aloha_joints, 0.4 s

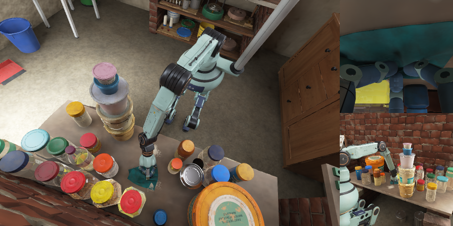R joints 11 66 80 -68 -26 -24, 637 -42 14, 54 27 -79, -4 95 30, 10, tips 0 -7 143, 9 14 146, -13 7 147. Torso joints 65. Base. Camera 765 11 977, -51 -8 -86, -37 92 13
[0.191, 1.147, 1.389, -1.187, -0.450, -0.425, 0.07, 0.000, -0.007, 0.143, 0.009, 0.014, 0.146, -0.013, 0.007, 0.147, 0.065, 0.000, 0.000, 0.000]

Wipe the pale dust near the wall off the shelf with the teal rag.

[0.201, 1.212, 1.229, -1.412, -0.416, -0.186, 0.21, 0.000, -0.031, 0.151, 0.023, 0.005, 0.149, -0.012, 0.007, 0.147, 0.064, 0.000, 0.000, 0.000]
